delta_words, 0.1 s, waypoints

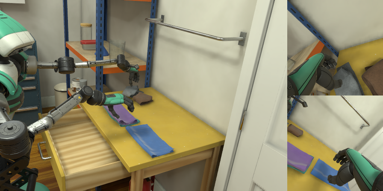R -55 531 1076, 44 87 23, 77 -50 40, 51, tips 15 14 125, 21 79 125, 4 79 125, -13 80 122, -27 82 109. L -21 574 1616, 10 98 16, -50 19 -84, 50, tips 15 -14 125, 21 -79 126, 4 -79 125, -12 -79 121, -28 -82 109. Base. Camera 1515, 3 38 92, 100 -7 0

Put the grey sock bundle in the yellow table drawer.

R right 0 tipaway 0 open 1t500500500i500500500m500500500r500500500l500500500 L right 3 down 33 away 4 tipaway 0 open 1t500500500i500500500m500500500l500500500 B500500500
